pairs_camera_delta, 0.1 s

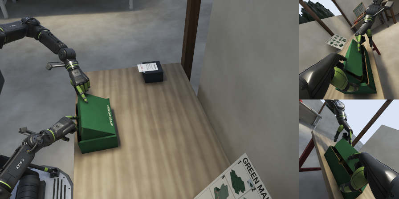R -346 136 1189, 26 35 90, 46 -87 20, 56, tips 15 0 124, 28 102 125, 6 40 64, -10 38 59, -21 38 55. L -332 -11 1294, 17 89 43, -51 -29 81, 59, tips 16 -1 125, 13 -110 121, 6 -40 65, -9 -38 59, -21 -38 55. Base. Camera 989, 1 -75 -67

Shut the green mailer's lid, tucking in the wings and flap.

R: position x=+6 y=+9 z=+11 rotation rx=+4.9 ry=+2.2 rz=-1.8 grip=+1 thumb thumb_x=+0 thumb_y=-1 thumb_z=+0 index index_x=-1 index_y=+0 index_z=+0 middle middle_x=+0 middle_y=-1 middle_z=+0 ring ring_x=+0 ring_y=+0 ring_z=+0 little little_x=+1 little_y=+0 little_z=+1 | L: position x=-5 y=+3 z=+2 rotation rx=+2.9 ry=-1.1 rz=+1.3 grip=+1 thumb thumb_x=+0 thumb_y=+0 thumb_z=+0 index index_x=-2 index_y=-2 index_z=-1 middle middle_x=+0 middle_y=+0 middle_z=-1 ring ring_x=+0 ring_y=+0 ring_z=+0 little little_x=+0 little_y=+0 little_z=+0 | base forward=+0 left=+0 turn_left=+0.0
